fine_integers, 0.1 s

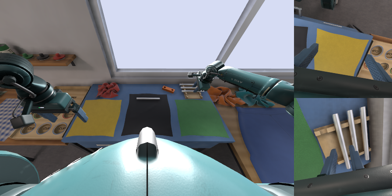R 597 -326 861, 34 0 -94, 94 0 34, 29. L 293 296 989, 0 0 -100, 0 100 0, 110. Base. Head 0 49. Camera 108 0 1320, 66 0 -75, 0 -100 0
59658,-32602,86098,20339,20288,3590,2857,29296,29615,98908,-10,31414,-13,11000,0,0,0,16,8511

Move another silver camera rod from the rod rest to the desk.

60241,-32826,84633,20331,20297,3574,2857,29286,29628,98911,-9,31414,-8,11000,-21,-1,-1,23,8513
